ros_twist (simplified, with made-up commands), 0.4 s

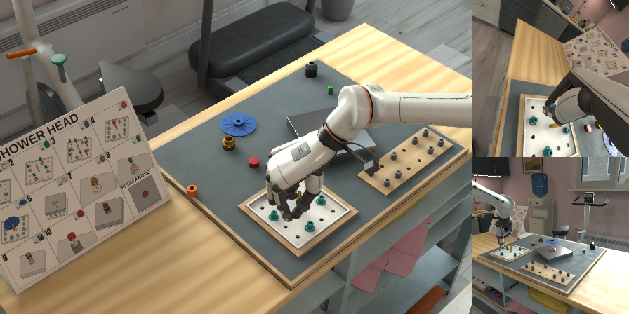R 507 216 929, 0 -1 -100, 49 87 -1, 0, tips 21 57 175, 24 75 179, 9 63 95, -14 59 85, -31 57 77. Base. Camera -119 938 2008, 54 -48 -69, -67 -75 0

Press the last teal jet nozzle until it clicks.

twist: {linear: {x: -0.062, y: -0.071, z: -0.011}, angular: {x: 0.00, y: 0.00, z: 0.00}}
gripper: {position: 0.000}
thumb: {thumb_x: 0.000, thumb_y: 0.000, thumb_z: 0.000}
index: {index_x: 0.000, index_y: 0.000, index_z: 0.000}
middle: {middle_x: 0.000, middle_y: 0.000, middle_z: 0.004}
ring: {ring_x: 0.000, ring_y: 0.000, ring_z: 0.000}
little: {little_x: 0.000, little_y: 0.000, little_z: 0.000}
cmd_vel: {linear: {x: 0.000, y: 0.000}, angular: {z: 0.000}}
